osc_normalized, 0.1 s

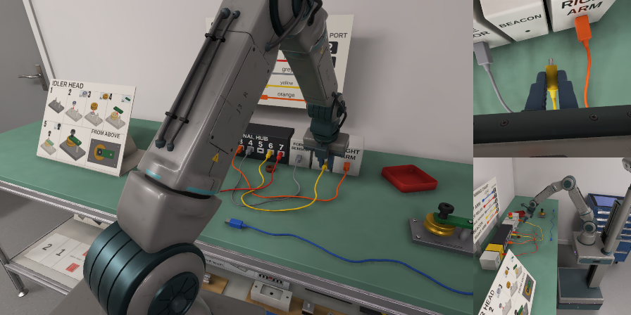R 634 -196 69, 41 -9 -91, -22 -98 0, 13. Base. Camera -127 -187 468, 84 30 -46, 32 -95 -2

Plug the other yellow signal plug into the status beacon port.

[0.038, 0.025, -0.025, 0.000, 0.002, 0.063, 1.00, 0.000, 0.000, 0.000]
